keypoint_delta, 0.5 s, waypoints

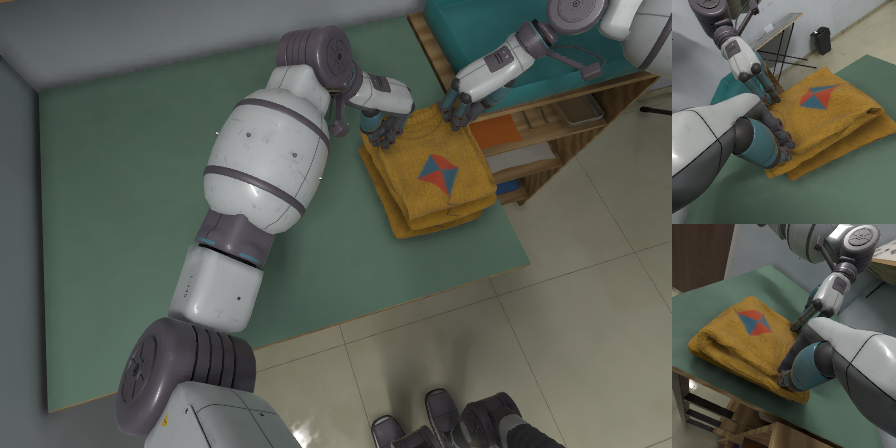R 261 644 487, -8 100 -3, -95 -9 -28, 0, tips 19 50 154, 25 67 156, 6 64 155. L 100 645 448, 3 100 1, -94 3 -34, 0, tips 22 -50 154, 34 -63 155, 6 -62 155. Base. Camera 721, 2 93 38, 100 -2 0

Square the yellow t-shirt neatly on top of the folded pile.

R500501497t505530488i503480492m501491495 L495500503t503472488i495518492m500509495 B500500500
